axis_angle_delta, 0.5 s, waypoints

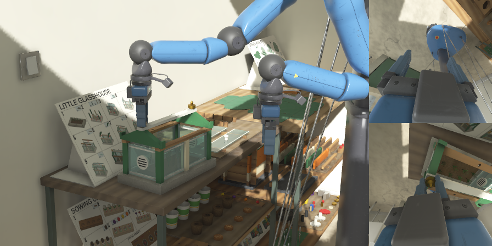R 601 75 224, 0 0 -100, -2 -100 0, 25. L 212 251 216, 0 0 -100, 0 -100 0, 94. Base. Camera 338 1846 734, 7 -96 -28, -100 -7 1

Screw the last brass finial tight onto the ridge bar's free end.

right position: 0.0 0.0 0.0; rotation: 0.00 0.00 -1.00 63.4; gripper: 0.0
left position: 0.0 0.0 0.0
base: 0.0 0.0 0.0
